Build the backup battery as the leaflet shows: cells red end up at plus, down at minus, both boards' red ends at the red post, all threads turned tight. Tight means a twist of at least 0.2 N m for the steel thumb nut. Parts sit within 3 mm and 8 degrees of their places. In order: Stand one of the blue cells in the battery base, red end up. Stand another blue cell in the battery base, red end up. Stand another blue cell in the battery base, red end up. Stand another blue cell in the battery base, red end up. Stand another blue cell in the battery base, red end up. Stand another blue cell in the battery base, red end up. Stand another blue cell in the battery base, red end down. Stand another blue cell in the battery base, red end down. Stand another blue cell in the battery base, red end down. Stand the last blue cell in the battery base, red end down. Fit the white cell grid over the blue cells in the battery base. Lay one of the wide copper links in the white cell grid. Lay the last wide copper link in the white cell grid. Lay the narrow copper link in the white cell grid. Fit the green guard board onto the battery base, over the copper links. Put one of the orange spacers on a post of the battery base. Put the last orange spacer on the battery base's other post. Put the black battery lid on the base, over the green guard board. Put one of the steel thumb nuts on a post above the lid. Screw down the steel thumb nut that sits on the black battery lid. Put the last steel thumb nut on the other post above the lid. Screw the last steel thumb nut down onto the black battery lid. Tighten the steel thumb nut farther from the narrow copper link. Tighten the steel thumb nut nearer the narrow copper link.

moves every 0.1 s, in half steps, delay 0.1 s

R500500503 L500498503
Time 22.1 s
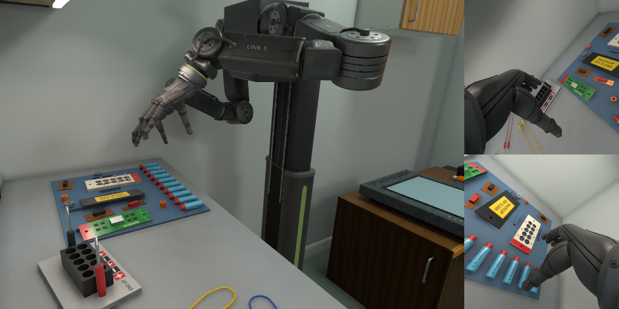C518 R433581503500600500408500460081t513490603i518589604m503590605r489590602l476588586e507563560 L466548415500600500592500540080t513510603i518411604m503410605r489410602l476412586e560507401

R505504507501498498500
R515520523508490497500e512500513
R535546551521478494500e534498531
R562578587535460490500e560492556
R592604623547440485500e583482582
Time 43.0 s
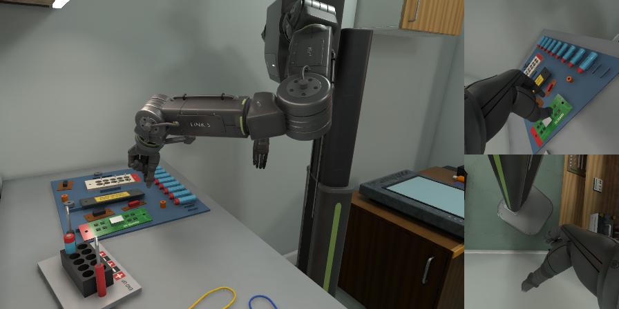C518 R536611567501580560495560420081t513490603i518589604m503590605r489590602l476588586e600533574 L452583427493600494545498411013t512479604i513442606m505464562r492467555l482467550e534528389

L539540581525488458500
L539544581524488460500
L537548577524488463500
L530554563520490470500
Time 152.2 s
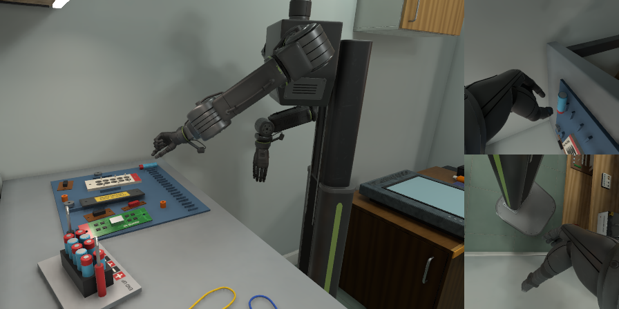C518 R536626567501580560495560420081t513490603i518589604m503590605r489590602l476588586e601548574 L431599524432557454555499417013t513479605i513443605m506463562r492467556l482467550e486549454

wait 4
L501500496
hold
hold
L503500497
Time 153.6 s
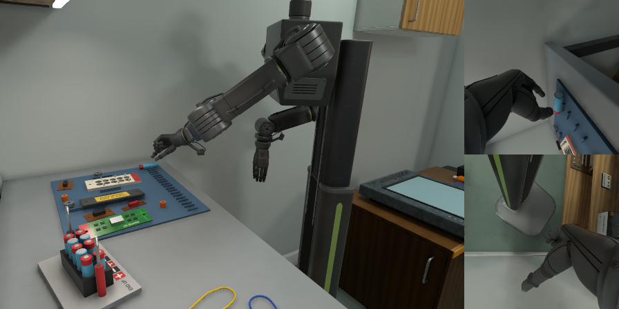C518 R536626567501580560495560420081t513490603i518589604m503590605r489590602l476588586e601548574 L431601524432557455555499417015t513480605i513441605m506463562r492467556l482467550e487550454

L503532500
hold
hold
hold
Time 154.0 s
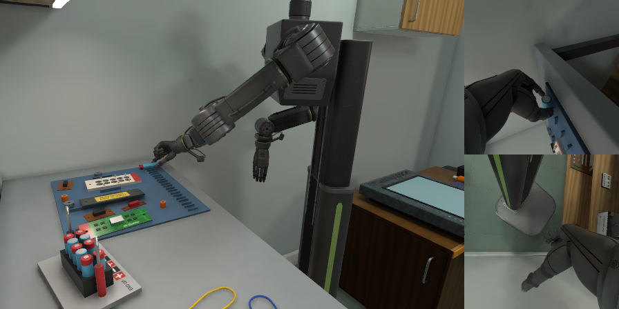C518 R536626567501580560495560420081t513490603i518589604m503590605r489590602l476588586e601548574 L431607524432557454555499417016t513481605i513440605m506463562r492467556l482467550e489552456

hold
L501500498t500495500i500503500
Lt500493500i500505500
hold
L501500498t500494500i500505500
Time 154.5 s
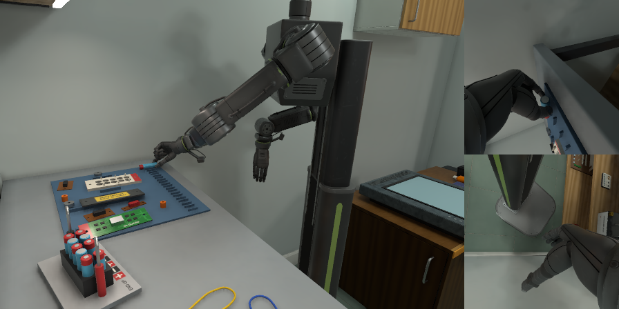C518 R536626567501580560495560420081t513490603i518589604m503590605r489590602l476588586e601548574 L431608524432557455555499417010t513476605i513443605m506463562r492467556l482467550e489552456

Lt500494500i500505500
Lt500499500i500505500
Lt500495498i500504499
Lt501490496i501508497m500500499r500499498l501500499
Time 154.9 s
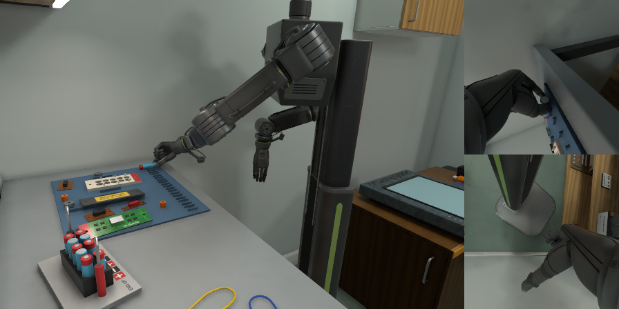C518 R536626567501580560495560420081t513490603i518589604m503590605r489590602l476588586e601548574 L431608524432557455555499417006t513474606i513446606m506463562r492467556l482467550e489552456

Lt501485495i502512496m500500497r500500497l501500498
L503494497i502512496
L502472494501500498500i502513496m500500497r500500498l500500498
L503446484503498497500m500500497r500500498l500500498e479476469
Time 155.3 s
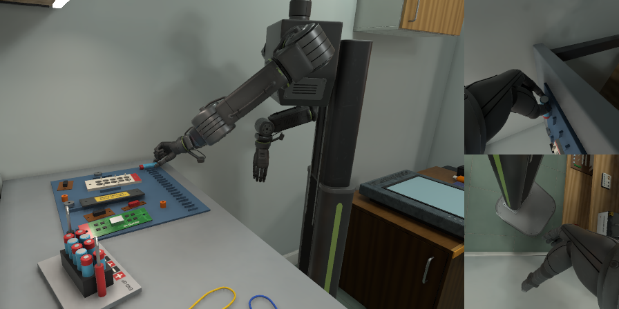C518 R536626567501580560495560420081t513490603i518589604m503590605r489590602l476588586e601548574 L431607523432557455555499417005t513472604i513446605m506463559r492466553l483467548e489552456

L502426457508492491500r500500498
L501420425513486482500
L503426392518478476500m500500497r500500498l500499498
L504434372522474471500e499466372
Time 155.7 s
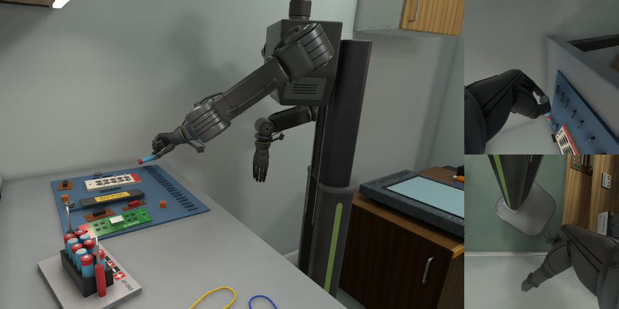C518 R536626567501580560495560420081t513490603i518589604m503590605r489590602l476588586e601548574 L432597516438564455559500419005t513472604i513447605m506463557r492467551l482467546e486548448

L506442361525472471500e511466367
L504444356528472471500m500499498r500499498l500499498e519460367
L504446356529470469500
L503446355530470471500
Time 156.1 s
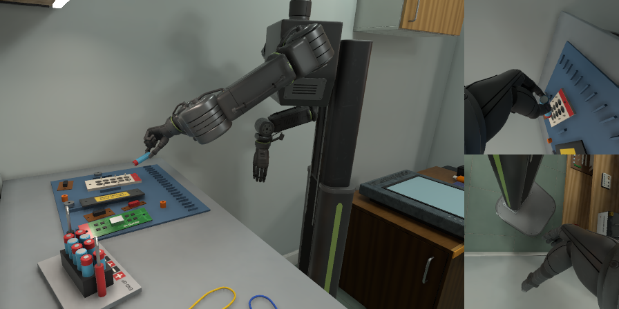C518 R536626566501580560495560420081t513490603i518589604m503590605r489590602l476588586e601549574 L433588495455578457570500428005t513472604i513447605m506462553r492466549l482465544e487543427

L504448354530470471500
L506448352531470474500r499499499
L507448353532472475500e568442384
L507448353534470476500e574436392
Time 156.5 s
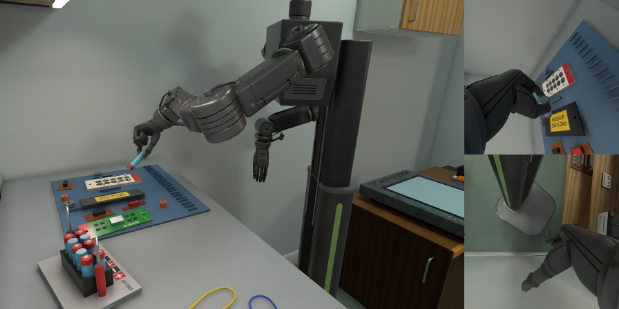C518 R536626566501580560495560420081t513490603i518589604m503590605r489590602l476588586e601549574 L434581472475591466580500441005t512472604i513447605m506462553r492465548l482465543e495536407

L504448354535470477500
L504450354537470479500
L506448352537470482500
L507450353538472483500
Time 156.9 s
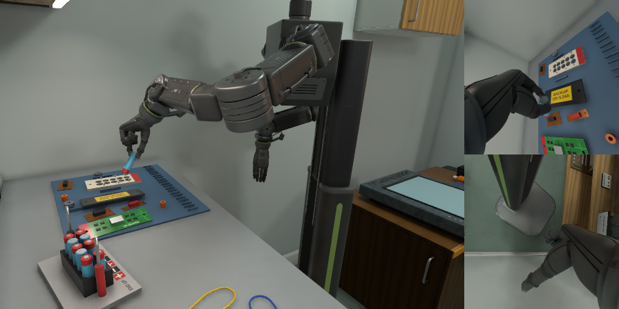C518 R536626566501580560495560420081t513490603i518589604m503590605r489590602l476588586e601548574 L436573449491598482589500454005t512472604i513447605m506462553r491465547l482465543e507526391

L507452353537472484500
L507456353539472486500
L507462353540470487500
L508468352542470488500
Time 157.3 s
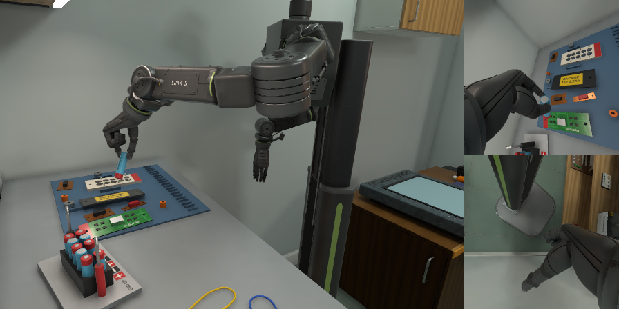C518 R536626566501580560495560420081t513490603i518589604m503590605r489590602l476588586e601548574 L437566426501600503595500468005t512472604i513447605m506462553r491465547l482465543e522517381

L508476352540470490500
L508480352541470493500
L508488352539470494500
L510494353541470495500
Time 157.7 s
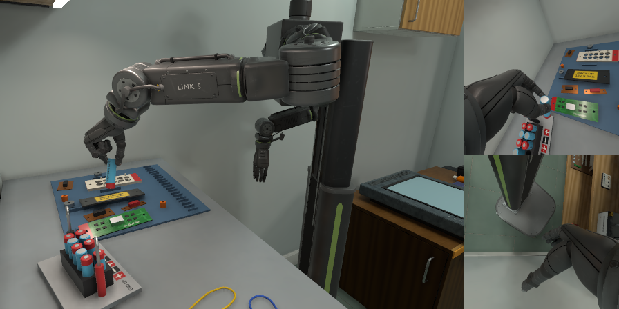C518 R537626566501580560495560420081t513490603i518589604m503590605r489590602l476588586e601548574 L439562403504596526599500484005t512472604i513447605m506462553r491465547l482465543e532512377

L510498353542470497500
L510506359541472498500
L509530376536474501500
L509556400527480502500e466536513
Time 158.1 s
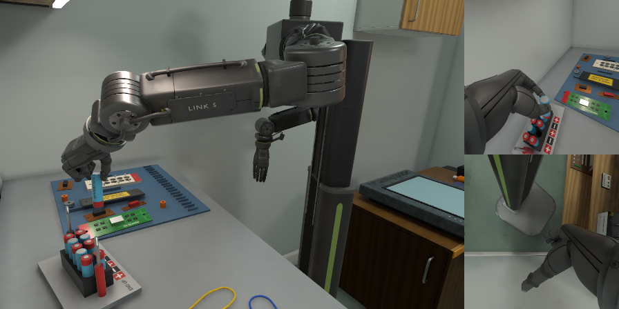C518 R537626566501580560495560420081t513490603i518589604m503590605r489590602l476588586e601548574 L440562382501589546600500499005t512472604i513447605m506462553r491465547l482465543e534512377

L508574436517486502500e464538514
L505572467
L501552490503496500500
L500528500
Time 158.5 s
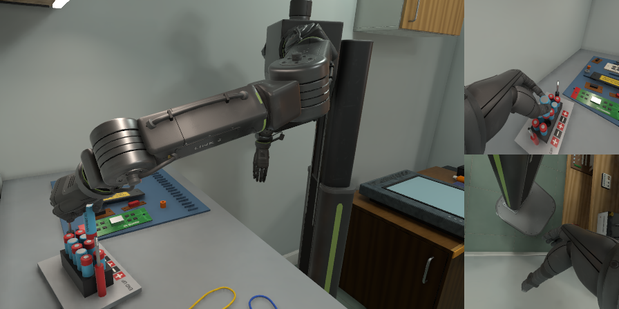C518 R536626566501580560495560420081t513490603i518589604m503590605r489590602l476588586e601548574 L441573369495582557600500508005t512472604i513447605m506462553r491465547l482465543e529518379

hold
L503502503
hold
Lt503487496r500499499
L502508504
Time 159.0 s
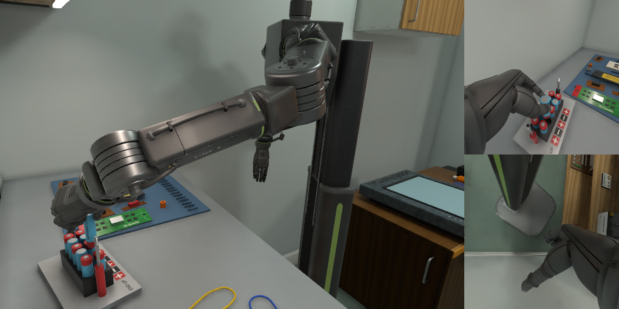C518 R536626566501580560495560420081t513490603i518589604m503590605r489590602l476588586e601548574 L441575368495582557600500509005t512472604i513447605m506462553r491465547l482465543e528520380

L502524507499500502500
L502540510
L502548507
L503542505
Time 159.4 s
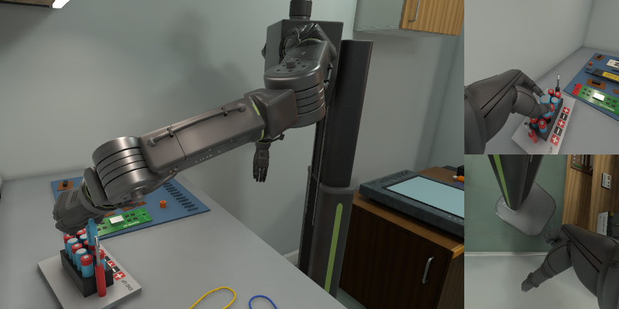C518 R536626566501580560495560420081t513490603i518589604m503590605r489590602l476588586e601548574 L441579369495582557600501509005t513472604i513447605m506462553r491464547l482465543e527521380

L502526504
hold
hold
hold
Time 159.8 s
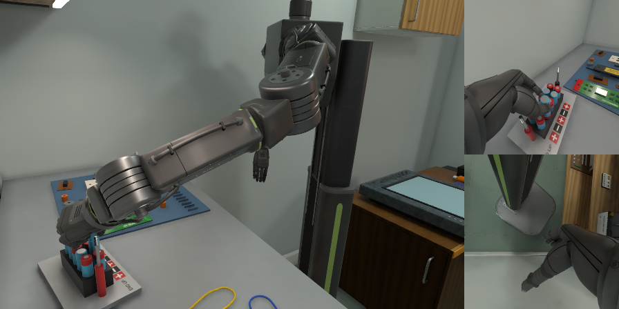C518 R536626566501580560495560420081t513490603i518589604m503590605r489590602l476588586e601548574 L441584369494582557600501509005t513472604i513447605m506462553r491464547l482465543e526524381

L502498501t501488496
hold
L502498501499500502500
L500500500499500504500
L500500500498500506500
hold
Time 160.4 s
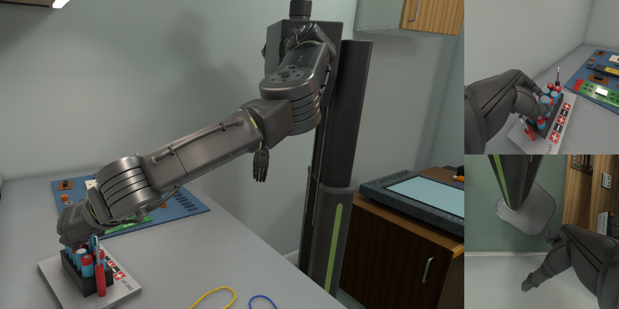C518 R536626566501580560495560420081t513490603i518589604m503590605r489590602l476588586e601548574 L441584369494582556600501509005t513472604i513447605m506462553r491464547l482465543e526524381

L502502501
L503506503
L503510503
L500512503
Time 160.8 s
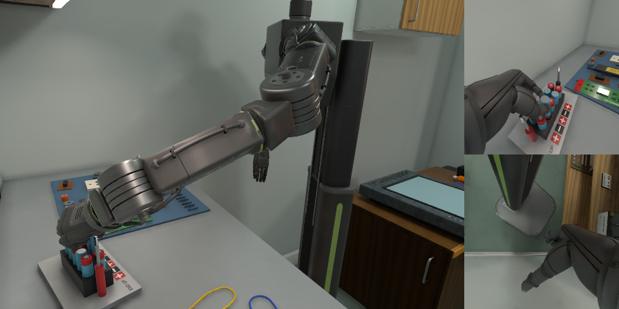C518 R536626566501580560495560420081t513490603i518589604m503590605r489590602l476588586e601548574 L441585369492583556600503509005t513472604i513447605m506462553r491464547l482465543e526525381

L500510503
hold
hold
L502498501
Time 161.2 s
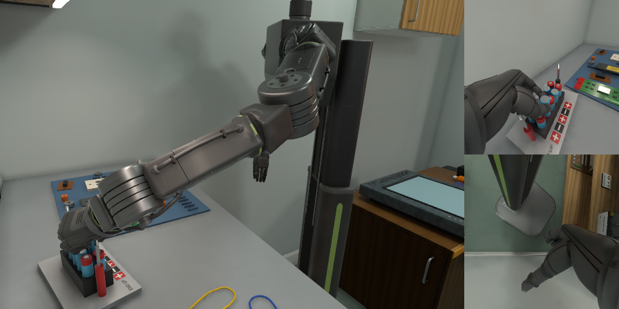C518 R536626566501580560495560420081t513490603i518589604m503590605r489590602l476588586e601548574 L441587369492583556600503509005t513472604i513447605m506462553r491464547l482465543e526526382

hold
hold
hold
hold
L500496506
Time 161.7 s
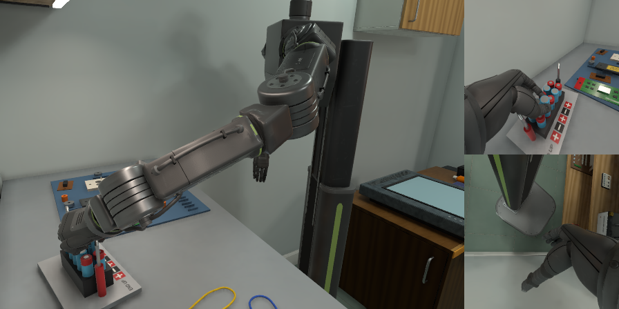C518 R536626566501580560495560420081t513490603i518589604m503590605r489590602l476588586e601548574 L441587369492583556600503509005t513472604i513447605m506462553r491464547l482465543e526526382

hold
hold
hold
hold
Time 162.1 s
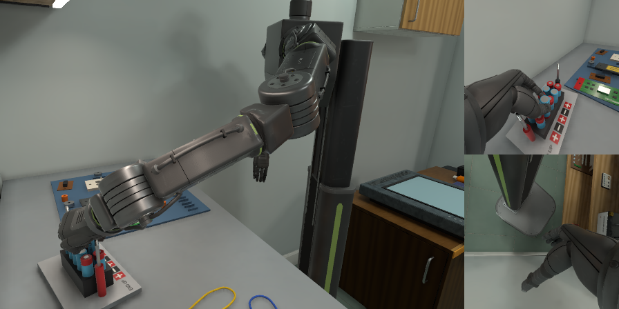C518 R536626566501580560495560420081t513490603i518589604m503590605r489590602l476588586e601548574 L441587370492583556600503509005t513472604i513447605m506462553r491464547l482465543e526526382

L503504503t500494498i501507498
L503510503t501500500i500501500
L502512501t500501500i500499500
L500510503t500501500i500498500
L500506503t500502500i500498500
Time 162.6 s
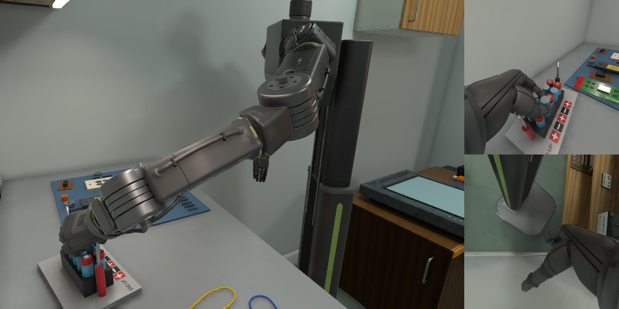C518 R536626566501580560495560420081t513490603i518589604m503590605r489590602l476588586e601548574 L441588370492583556600503509008t513474605i513445606m506462553r491464547l482465543e526527382

L500500503t500502500i500497500
L502482501t500504500i500498500m500501502r500500501l500500501
L502462501i500499500m500501506r500503503l500501503
L502440501m500502506r500502505
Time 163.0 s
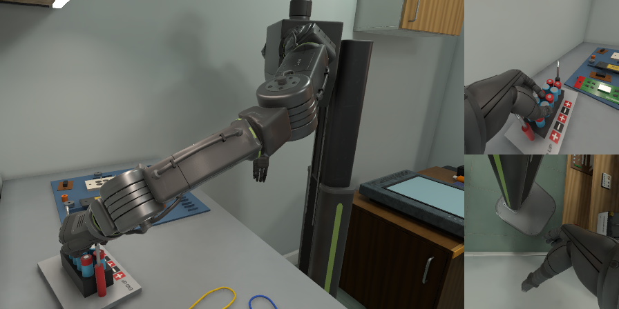C518 R536626566501580560495560420081t513490603i518589604m503590605r489590602l476588586e601548574 L441588370492583556600503509012t513477605i513443606m506463554r491464547l482465543e525527382

L502428501m499501506r500501503l501502505
L500428503m499500502r500500502l500500503
L502440504m500500502r500499503
L502462504m500500502l500500501
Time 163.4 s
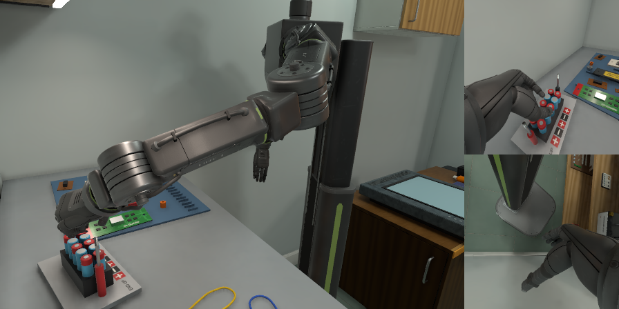C518 R537626566501580560495560420081t513490603i518589604m503590605r489590602l476588586e601548574 L441578370492583556600504509012t513478605i513442606m505464560r491466551l482467548e529522380

Lm500500502r500499503
L502492501r500500502
Lm500499501l501500501
hold
Lr500501501
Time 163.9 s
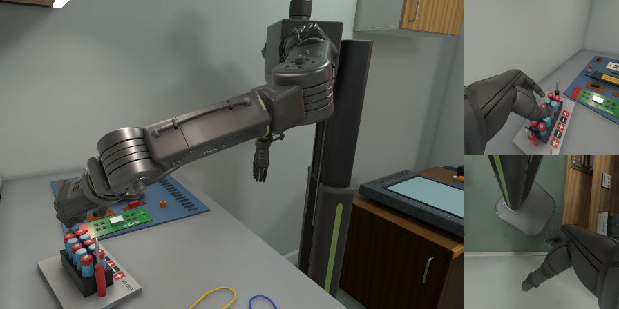C518 R536626566501580560495560420081t513490603i518589604m503590605r489590602l476588586e601548574 L441574370492583556600503509013t513478605i513442606m505464562r491466555l482467549e530519379

Lt500501500i500499500m500500501
Lt500508501i501491501m499499510
Lt500519501i501480501m498490527
Lt500527499i504474499m498467539
Lt500525498i506478498m500449532
Li506487497m501460516l500501501
